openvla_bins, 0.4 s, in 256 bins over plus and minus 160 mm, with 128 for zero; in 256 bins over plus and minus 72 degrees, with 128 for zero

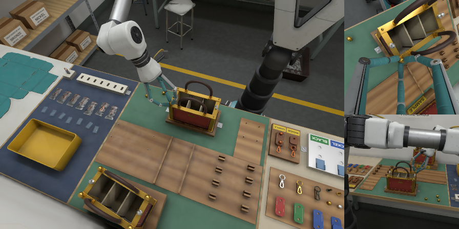R -9 -50 736, 42 59 69, 14 71 -69, 11, tips 0 -12 198, 9 8 198, -11 4 199. Base. Camera 740, -4 -52 -86

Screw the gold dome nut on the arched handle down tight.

128 128 128 97 83 75 23 128 126 128 130 129 128 126 129 128 128 128 128
